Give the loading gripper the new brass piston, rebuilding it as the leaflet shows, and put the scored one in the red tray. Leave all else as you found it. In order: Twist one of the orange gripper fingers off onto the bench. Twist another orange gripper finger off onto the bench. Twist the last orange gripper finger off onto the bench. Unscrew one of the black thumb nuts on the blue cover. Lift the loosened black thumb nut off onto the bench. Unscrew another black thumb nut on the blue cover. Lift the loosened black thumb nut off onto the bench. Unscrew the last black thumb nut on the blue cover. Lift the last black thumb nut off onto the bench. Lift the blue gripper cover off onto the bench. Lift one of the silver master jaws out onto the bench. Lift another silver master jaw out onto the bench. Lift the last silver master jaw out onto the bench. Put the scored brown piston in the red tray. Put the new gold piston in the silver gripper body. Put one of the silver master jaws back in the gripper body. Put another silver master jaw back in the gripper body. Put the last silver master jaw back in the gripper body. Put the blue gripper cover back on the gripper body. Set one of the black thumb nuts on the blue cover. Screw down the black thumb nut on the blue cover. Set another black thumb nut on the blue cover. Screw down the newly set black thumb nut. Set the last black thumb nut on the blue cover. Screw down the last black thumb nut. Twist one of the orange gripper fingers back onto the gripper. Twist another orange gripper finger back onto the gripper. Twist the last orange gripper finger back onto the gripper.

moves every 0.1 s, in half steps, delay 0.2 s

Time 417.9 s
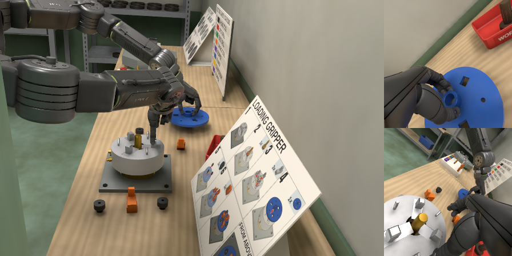C525 R479612477493600507494493600081t512490603i520589604m505586605r492534555l482533550e442555394 L503631558500600500401500490025t513479604i520442605m505441605r491465547l482465543e413557575

R501490481500514500500t500512501i500492501m500489500 L496470493500508500500
R507482462497526499500t500515501i500488501m500488500 L492442484500518500500
R514488432496538497500t500512500i500488500m500488500 L480424458498530501500e490464515
R519504407496546497500t500511500i500490500m500488500e472474429 L468422431498538501500e486462516
R524518390495550498500i500489500m500488500 L459436404498540501500e490466512
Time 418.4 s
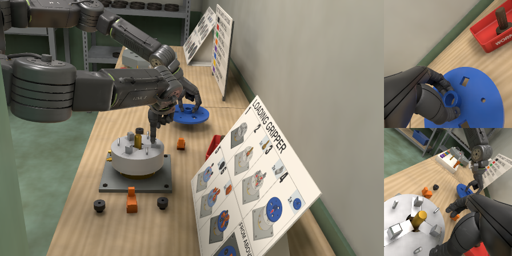C525 R481611472494600506506494600060t512504605i520577606m505576605r492534555l482533550e440553388 L502624556500600500400500498025t513479604i520442605m505441605r491465547l482465543e411553577

R525526385495550498500t500508500i500489500m500493500 L453452389498540501500e494480505
R526536387495552498500i500495500m500495500 L449466382498538501500e504484495
R526546394494554497500i500495500m500497500 L448472380498538501500e506490495
R520564413492556497500t501500500i500498500m500499500 L448472380498538501500e512488489
R514578432492556497500t501507499i499494499m500496499l500500499e493500490 L447472378498538501500e520490483
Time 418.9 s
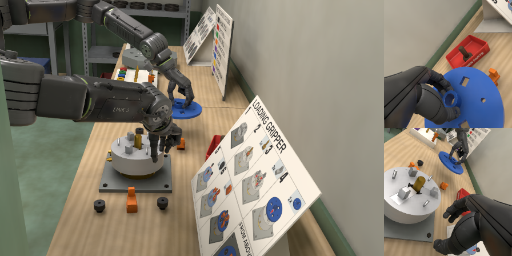C525 R486616451497600504540497592038t512514605i520565606m505565605r492534555l482533550e434549375 L494615536499600499403500524025t513479604i520442605m505441605r491465547l482465543e409549579

R506580456494548497500t500501500i500498500m500499500l501500500e501520502 L447472378498538501500e523484479
R502568478496536497500t500508499i500496499m500495499r500500499l500500499 L448472380498538501500e527488474
R498544492496522497500t499498500i500502500m500501500r500500501l500500501 L447472381496538502500e530488471
R497520499499510498500t500498500i500502500 L447474381496538502500e535490464
L447472381498538501500e539490457
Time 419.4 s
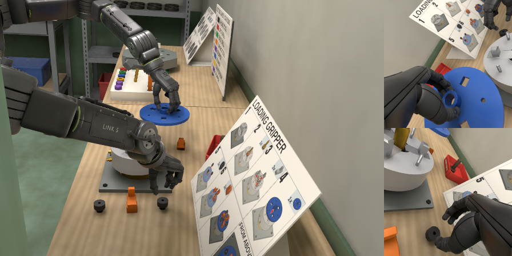C525 R489632439500600501570500571028t513520604i520560605m505560605r492534555l482533549e432551372 L482609508499600499415500553025t513479604i520442605m505441605r491465547l482465543e414545574

L447472381498538501500e540486452
L448474383498538501500e542490446
R498498501 L450480388497536499500e541492445
L463502418497530499500
L478524453498522501500
